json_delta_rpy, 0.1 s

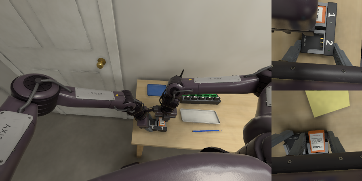R 365 -253 32, 1 0 -100, -36 -93 -1, 50. L 361 -178 19, -17 -44 -88, -93 36 0, 69. Base. Camera 129 -23 671, 60 -17 -78, -27 -96 0

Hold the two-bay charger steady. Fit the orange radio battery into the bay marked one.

{"right": {"position": {"x": 0.1, "y": -0.1, "z": 6.0}}, "left": {"grip": 0.79}}
